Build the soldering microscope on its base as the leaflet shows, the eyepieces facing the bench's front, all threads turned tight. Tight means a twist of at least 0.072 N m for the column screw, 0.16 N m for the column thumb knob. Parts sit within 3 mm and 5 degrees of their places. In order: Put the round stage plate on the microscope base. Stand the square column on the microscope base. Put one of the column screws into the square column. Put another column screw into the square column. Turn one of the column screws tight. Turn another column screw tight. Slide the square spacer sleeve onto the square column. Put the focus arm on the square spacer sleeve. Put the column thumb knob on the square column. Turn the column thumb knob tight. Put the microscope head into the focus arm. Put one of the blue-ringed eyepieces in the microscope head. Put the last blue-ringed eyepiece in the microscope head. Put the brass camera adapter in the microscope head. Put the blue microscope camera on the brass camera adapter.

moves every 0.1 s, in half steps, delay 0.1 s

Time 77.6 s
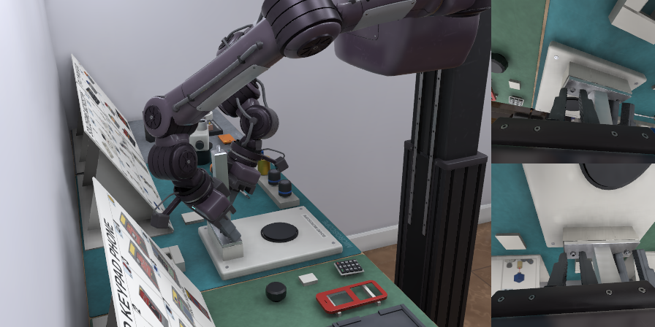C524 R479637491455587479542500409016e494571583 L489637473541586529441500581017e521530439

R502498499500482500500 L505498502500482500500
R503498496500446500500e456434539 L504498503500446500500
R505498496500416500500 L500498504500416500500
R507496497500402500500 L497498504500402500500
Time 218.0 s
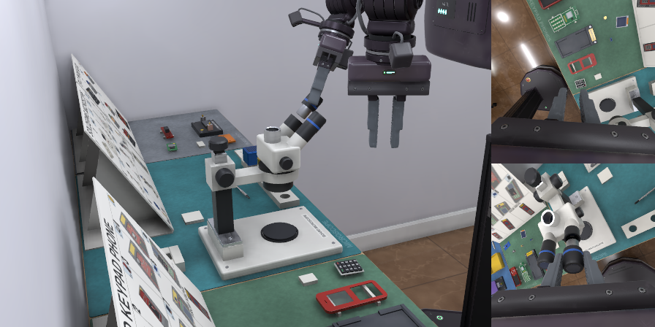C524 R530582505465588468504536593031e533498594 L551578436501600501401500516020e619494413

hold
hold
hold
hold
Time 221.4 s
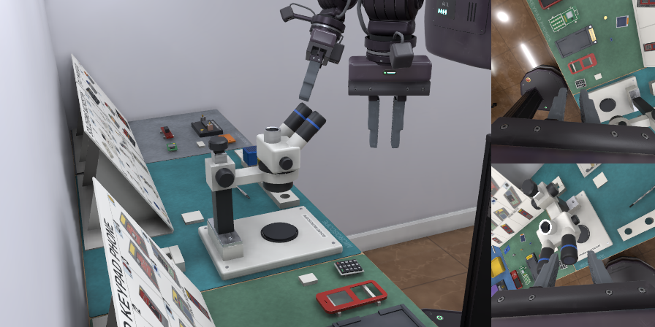C524 R527579510467589469508535593045e533499599 L551578435500600501401500516020e619494413

R466520591498514472500e528530595
R464544588499516470500e525542581
R469558583501516471500e522544565
R471566578502516472500e519540549
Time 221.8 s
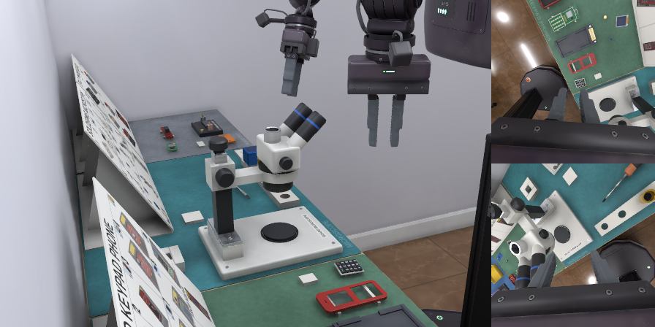C524 R520585530484594471526533591055e539505620 L551578436501600500401500516020e619494413

R474570575502516472500e515536535
R474572572502514472500e509532524
R474572572502516472500e504528514
R474572572502516472500e499524503
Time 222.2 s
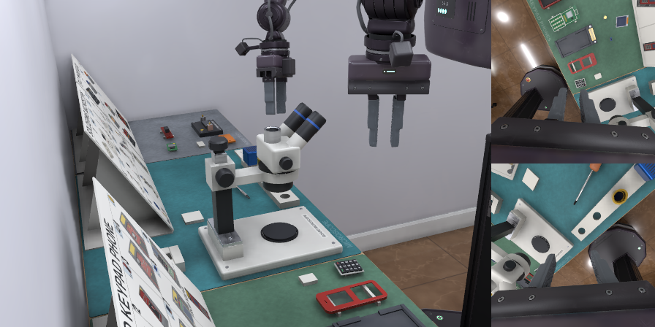C524 R513601546502596473543524587055e543513629 L551578436500600500401500516020e619494412

R474572572502514472500
R474570570502516472500
R473570568503516474500
R475572569503514474500
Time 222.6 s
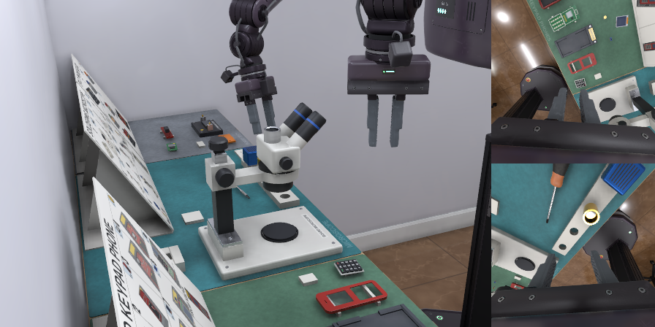C524 R507617562519594473557511581055e543519629 L551578436500600500401500516020e619494412

R479568563501514475500
R491558537501510484500
R503546512501504493500
R509526500502502499500
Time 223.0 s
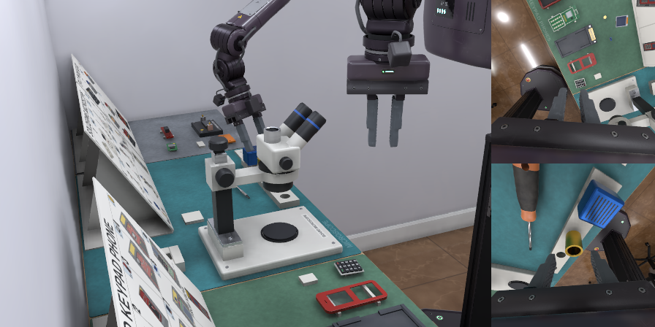C524 R503632573532591472565500576055e538526622 L550578436501600500401501516020e619494412

hold
hold
hold
R500498500
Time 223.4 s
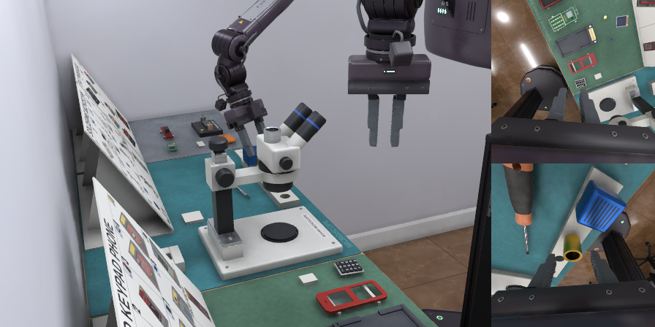C524 R504634573532591473565500576055e538528621 L551578436500600500401500516020e619494412

hold
hold
hold
R504498498
R504496498
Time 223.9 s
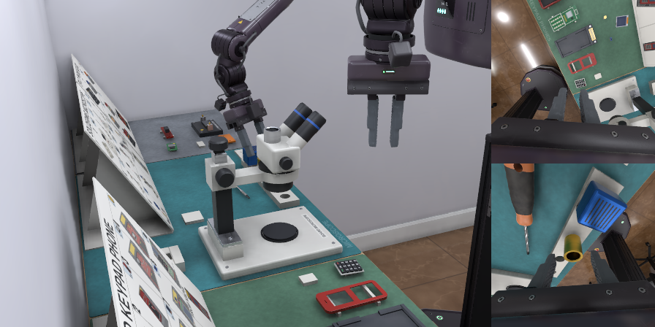C524 R504634572532591473565500576055e538528621 L551578436501600500401500516020e619494412

R504498498
hold
hold
hold
R509516496
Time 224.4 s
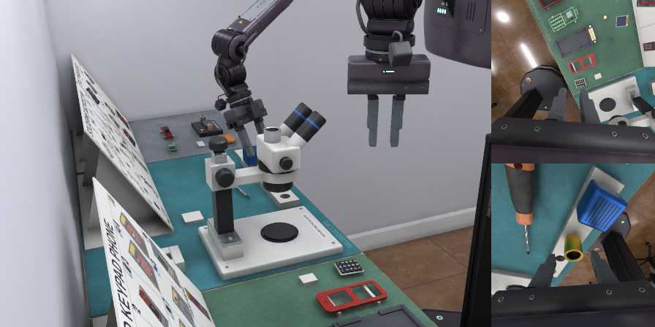C524 R504634572532591473565500576055e538528621 L551578436501600500401500516020e619494412

R515534490
R516540488
R513534490
R508520494
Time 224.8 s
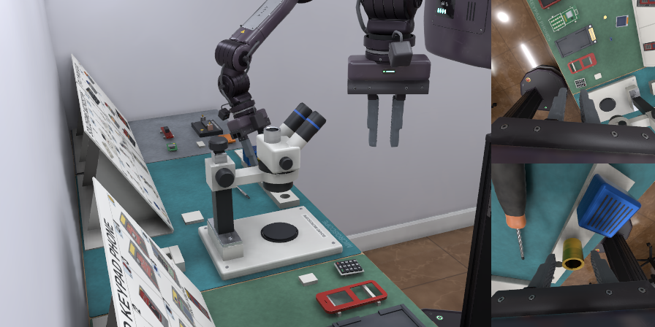C524 R506641570532591473565500576055e537531620 L551578436501600500401500516020e619494412

hold
R503498501498500501500
R503498501500500500460
R503498501500500500460
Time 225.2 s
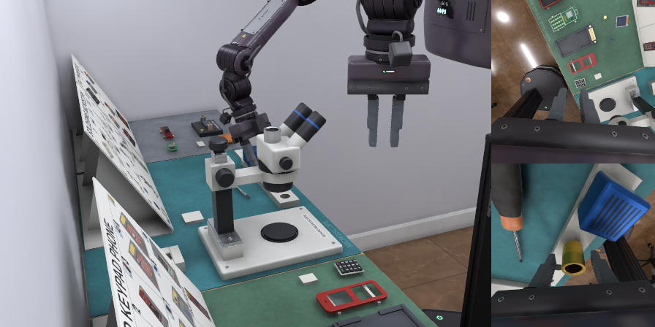C524 R507643570532591472565500576055e537532619 L551578436501600500401500516020e619494412

R502498499500500500460
hold
R503498501500500500460
R503498501500500500465
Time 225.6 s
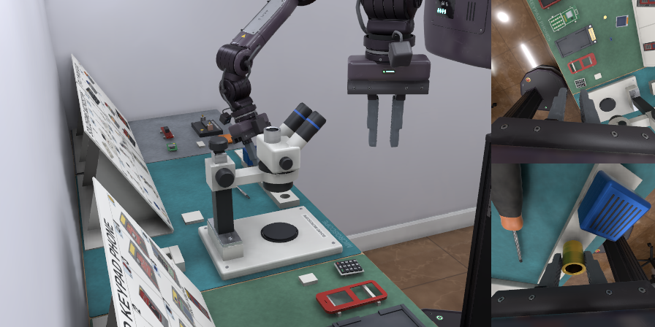C524 R507643570532591472565500576034e537532619 L551578436501600500401500516020e619494412

hold
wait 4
R503474501
R503448496e502468508
R502428486
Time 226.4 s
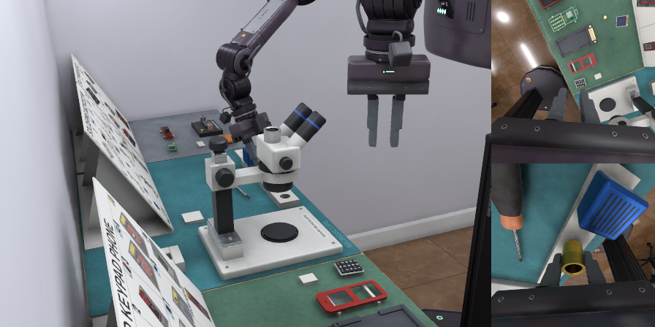C524 R507641570532591472565500576033e537531620 L550578436501600500401501516020e619494412

R501418471
R502418448
R501424433
R500426425500500500500
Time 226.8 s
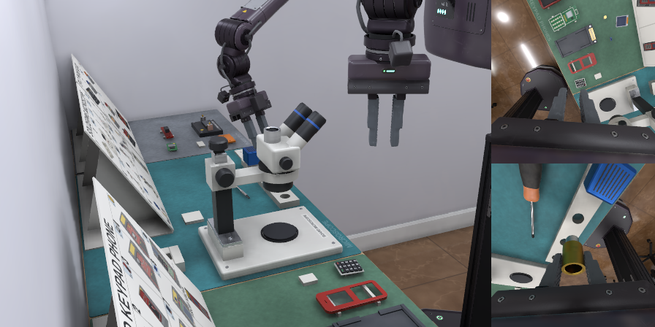C524 R506624563532591472565500576033e538523622 L551578436500600500401500516020e619494413

R501426422
R501426424
R501426424
R501428424498502501500
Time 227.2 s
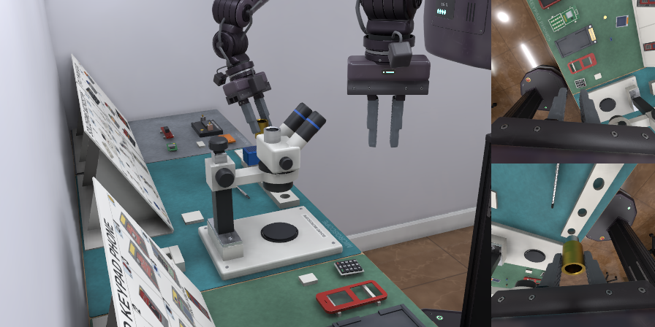C524 R506608546532591472565500576033e535518615 L551578436501600500401501516020e619494413

R501430424e485470450
R502432421e484470439
R505436418e487464431
R511440415e491460431
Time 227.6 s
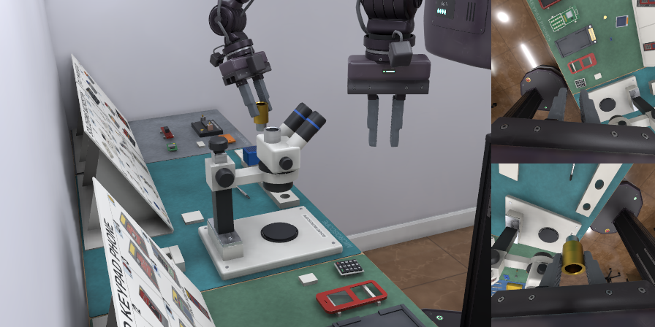C524 R506591526531591472566501575033e531510602 L551578436501600500401500516020e619494412

R512444414e494468427
R515450411
R516454408499502503500
R519458409
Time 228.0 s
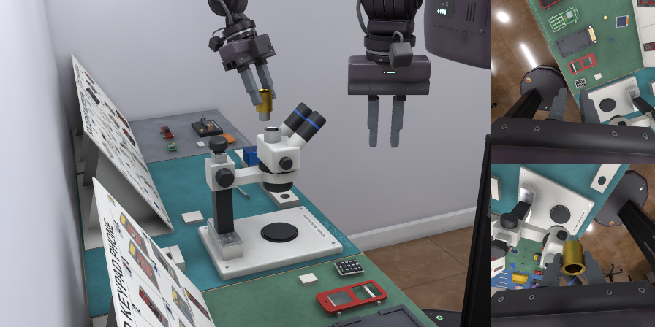C524 R508580509531591472566501575033e530505590 L551578436501600500401500516020e620494412

R520466415
R512492441
R506516471
R504516494
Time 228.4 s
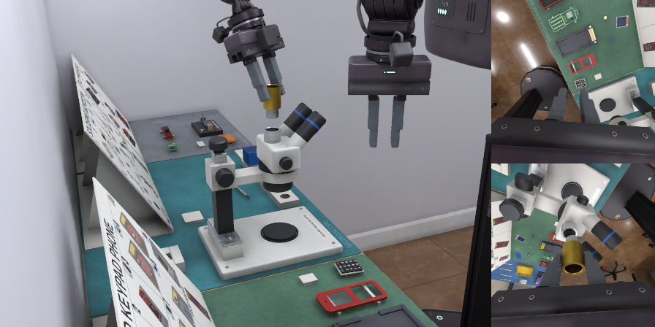C524 R511574490530591472566501575033e531503575 L551578435500600501401500516020e620494412

hold
R501498506
R504498503
hold
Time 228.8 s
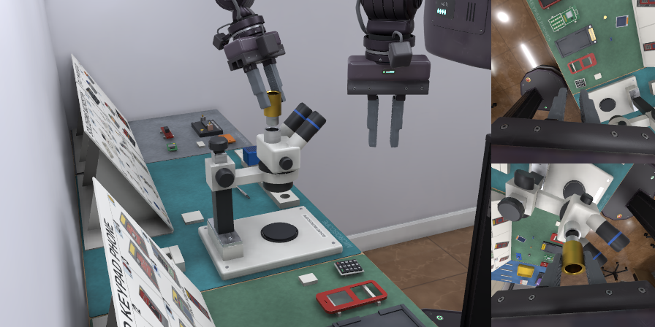C524 R511577489530591471567502575033e531504574 L551578436501600500401500516020e619494413

hold
hold
hold
R501498506
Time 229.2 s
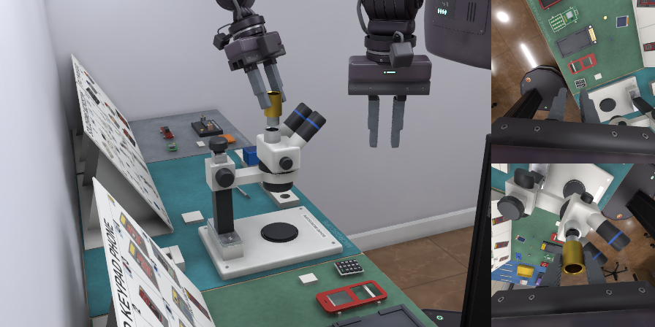C524 R511577489530591471566502575033e531504574 L551578436500600501401500516020e620494412

R502500508
hold
hold
hold
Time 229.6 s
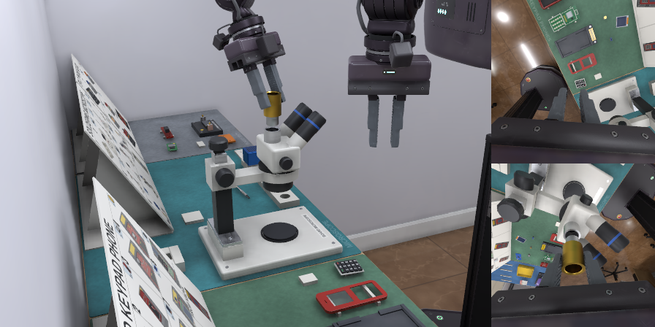C524 R511577490530591471567502575033e531504574 L551578436500600501401500516020e620494412

R502502504
R502510504
R502520504
R502526504
R502528504
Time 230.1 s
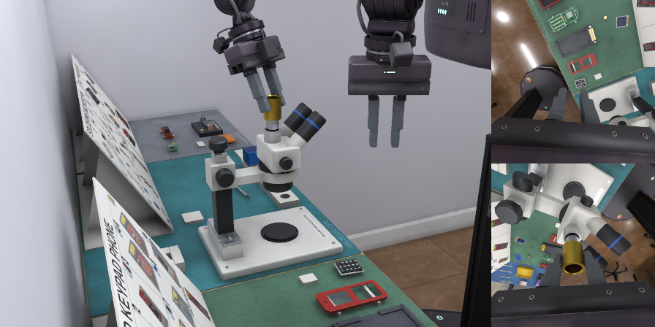C524 R511580490530591471566502575033e531506574 L551578436500600501401500516020e620494412

R504526503
R504514503
R504504503500500500500
hold
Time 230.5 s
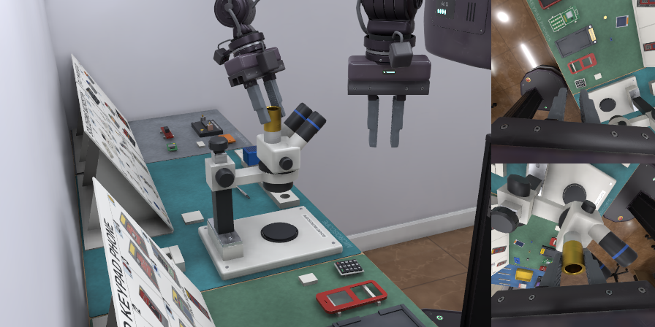C524 R511584490530591471567502575033e530508574 L551578436500600501401500516020e620494412

hold
R504504503502500499514
hold
hold
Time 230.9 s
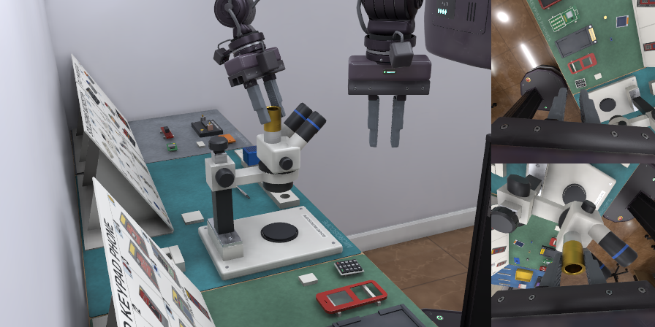C524 R511584490530591472567501575033e530508573 L551578436500600501401500516020e619494412

R504504503500500500500
hold
R502500504
hold
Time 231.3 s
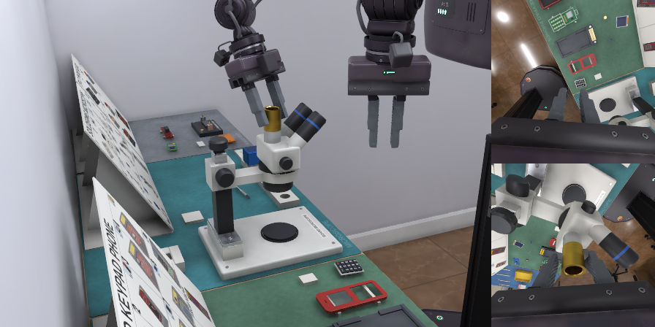C524 R511585489530591472566501575047e530509573 L551578436501600501401500516020e620494412

R503496505
hold
hold
hold
R495476509
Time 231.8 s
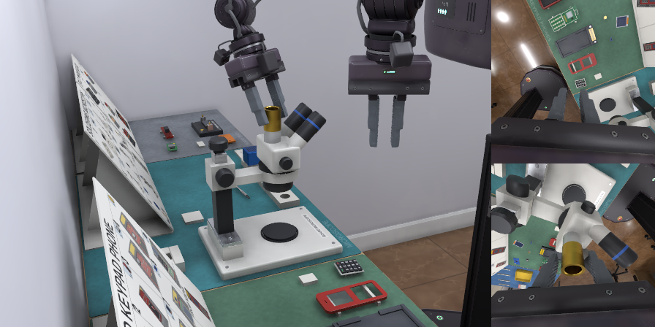C524 R511585490530591472567501575047e530508574 L551578436500600501401500516020e620494412

R486454522500500500521
R480456547500502500500
R479472572501506502500e501478548
R479500590503510501500
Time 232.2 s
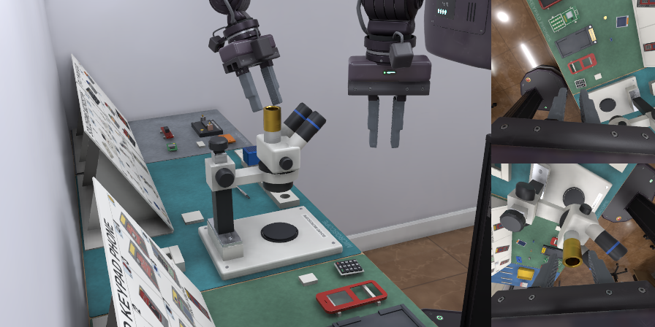C524 R508578494530591472567501574054e531504577 L551578435500600501401500516020e620494412

R483524599503512501500
R485536603503512501500
R486538600503510501500
R487542599502510499500
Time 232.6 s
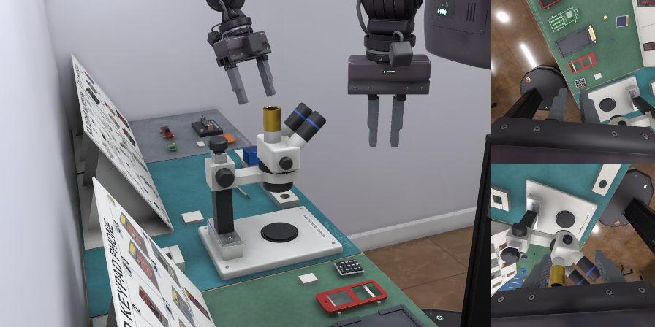C524 R503581515526592471573501568068e531505595 L551578436500600501401500516020e620494412

R489544598503512501500
R493548596503512501500e518518565
R494552594503512501500e519518559
R495554591503512501500e520520550
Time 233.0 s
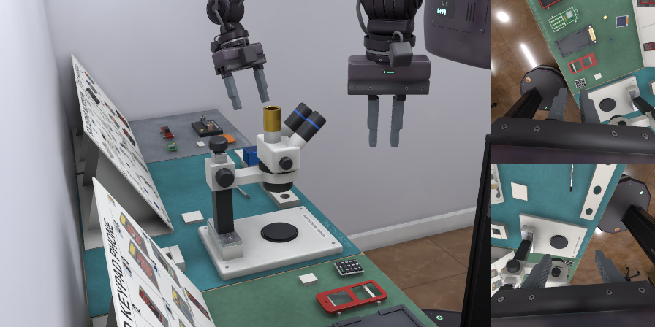C524 R500592537523593470579500562068e534510612 L551578436501600501401500516020e620494412

R498556589503512501500
R498558589501512502500
R498560589501512502500
R498560589503512501500
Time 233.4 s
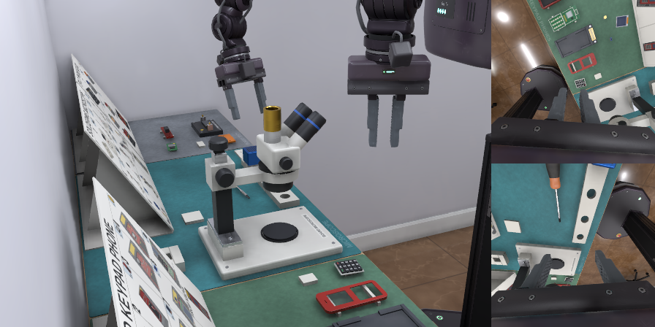C524 R499605557520593469584500554068e540515625 L551578436501600501401500516020e619494412

R499558587503512501500
R500558589503512501500
R498560589501512502500
R499560587501512502500
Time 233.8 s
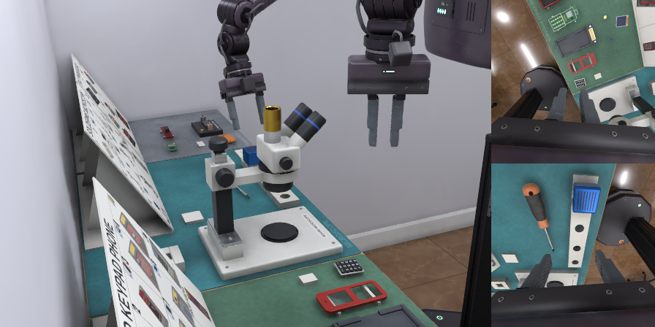C524 R498618577516594469589500546068e546521634 L551578436500600500401500516020e619494413

R502560579503510501500e506514508
R503554547503508501500
R504544514
R506526499
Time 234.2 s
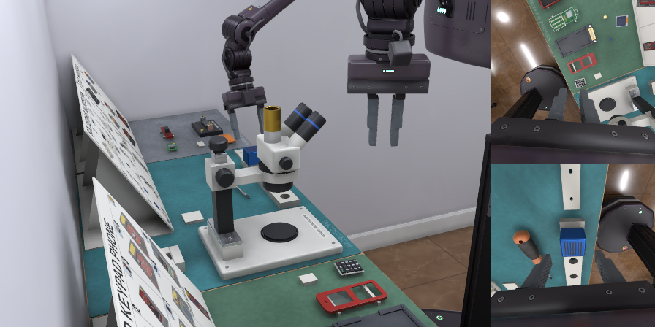C524 R498632593514594469592500539068e549524637 L551578436500600500401500516020e619494412

hold
hold
hold
hold
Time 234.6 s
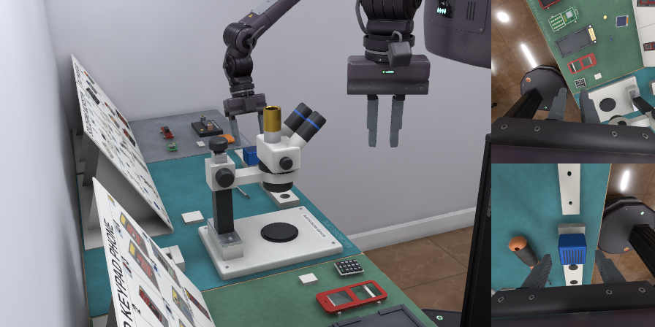C524 R498635593513594469592500539068e548526636 L551578436501600500401501516020e619494412

hold
hold
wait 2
R502498495
hold
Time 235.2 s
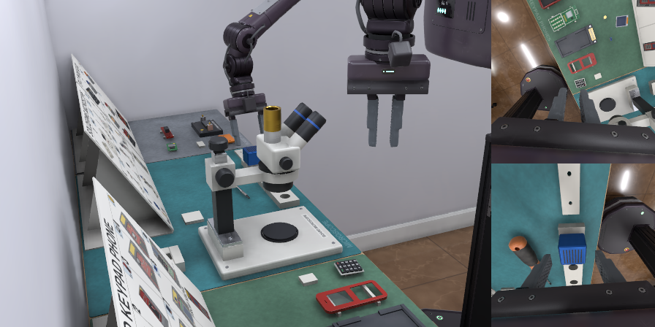C524 R498635593513594469592500538068e548526636 L551578436501600500401500516020e619494412

hold
R504500498
R506518493498504501500
R507538488498508501500
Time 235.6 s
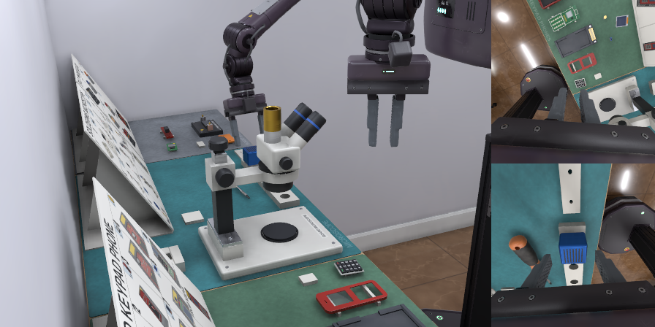C524 R498635592513594469592500538068e548526636 L551578436501600500401500516020e619494412

R509544487500508500500
R507538486500506500500
R505522491
hold
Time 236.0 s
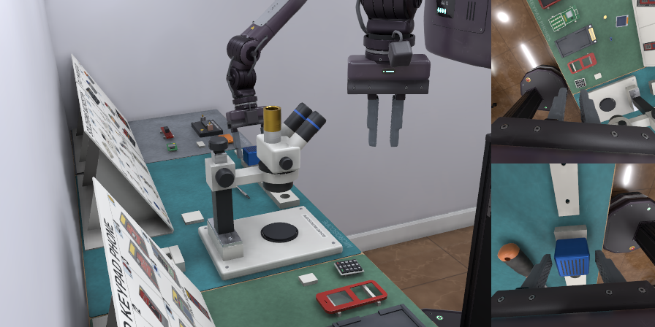C524 R499644589512594468594500534068e547530634 L551578436501600500401500516020e619494412

hold
R503498501500500500460
R503498501500500500460
R503498501500500500460
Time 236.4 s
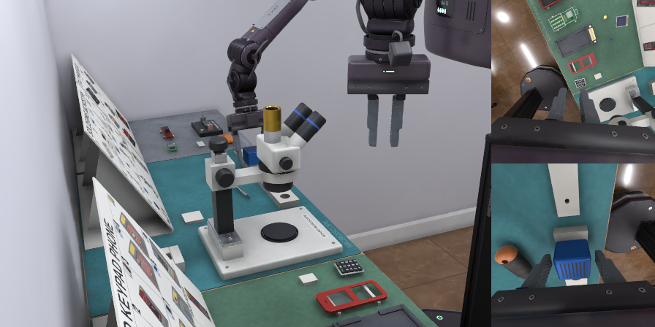C524 R499645589512594467594500533068e546531633 L551578436501600500401500516020e619494412

hold
R502498499
R502498499500500500460
R504498498500500500460
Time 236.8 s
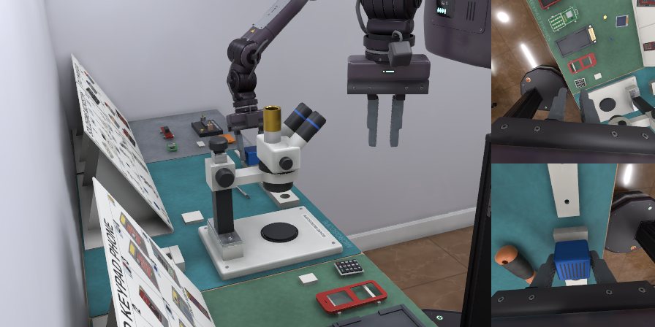C524 R499645589512594467594500533048e546531633 L551578436501600500401500516020e619494412

R504498498500500500490
R502498499500500500490
R502498499500500500490
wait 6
R502474499
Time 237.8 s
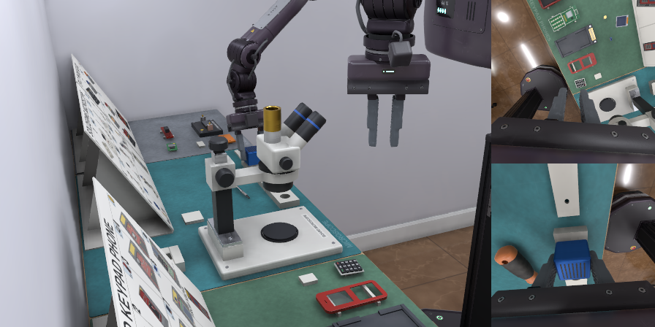C524 R499645589512594468594499533048e546531633 L551578436501600500401500516020e619494412

R503448496
R503428483
R506420466
R506420444e497472499 Le493500503
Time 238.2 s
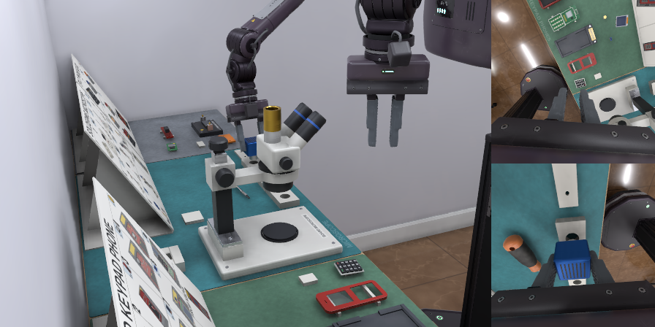C524 R499636588512594467594500533048e549527636 L550578436501600500401501516020e619494412

R507426426500500500500e486474489
R506430420
R506432420
R507430421498500501500
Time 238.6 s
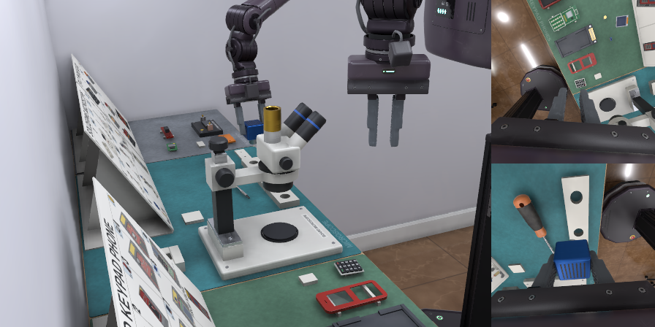C524 R500620573511594468594500533048e548522636 L551578436501600500401500516020e619494413

R507430421
R508430423
R509430421e471474458
R509432421e471468454
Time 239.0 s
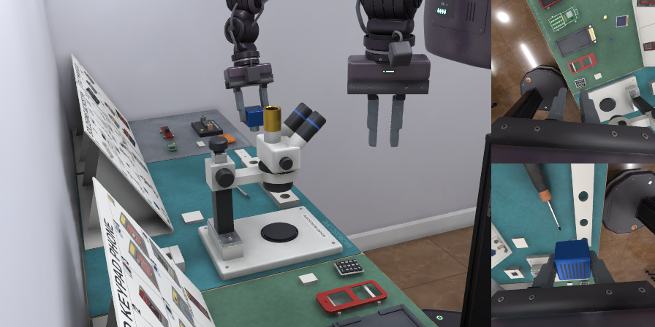C524 R501605556511594467594500533048e544518631 L551578436501600500401500516020e619494413

R509432421
R508434419
R510436418
R513440416498500501500
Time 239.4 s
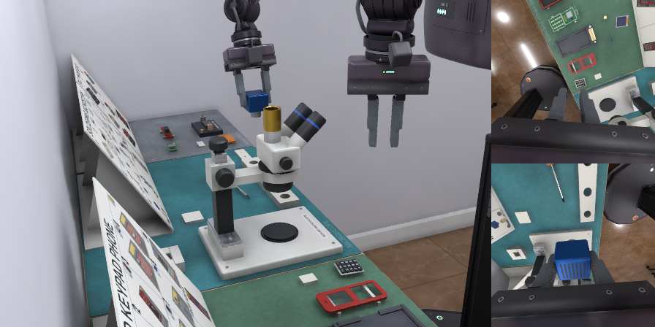C524 R503590538511594467594500533048e538511621 L551578436501600500401500516020e619494413

R515442415499500503500
R516446413
R518450412e483472426
R519452409e486472420
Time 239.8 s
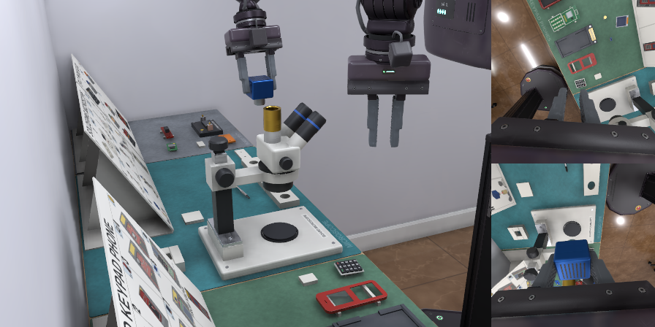C524 R506577518510594467594501533048e533506607 L551578436501600500401500516020e619494413

R519454409e491476416
R521460410498500501500e495480416
R520464415
R513490443
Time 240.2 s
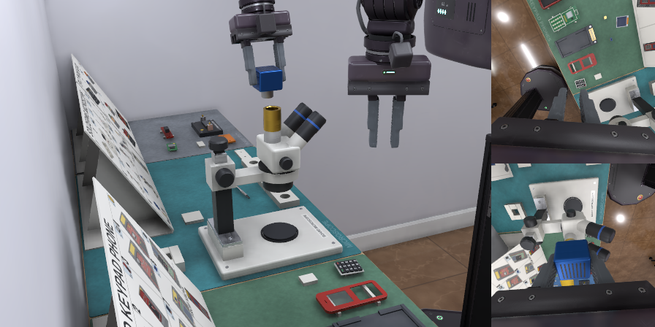C524 R510567495510594467594501533048e532500586 L551578436501600501401500516020e620494413

R508516474
R502516495
R500504504
R503500505
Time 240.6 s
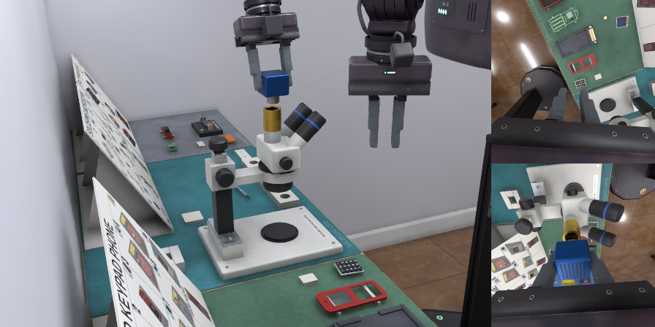C524 R511568488510594467594502533048e531501582 L551578435500600501401500516020e619494413

hold
hold
hold
hold
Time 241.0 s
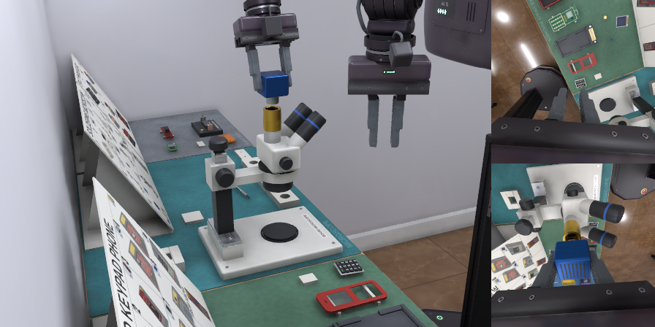C524 R511569489510594466594502533048e531501582 L551578436500600501401500516020e620494413

hold
R501498506
R502498508
hold
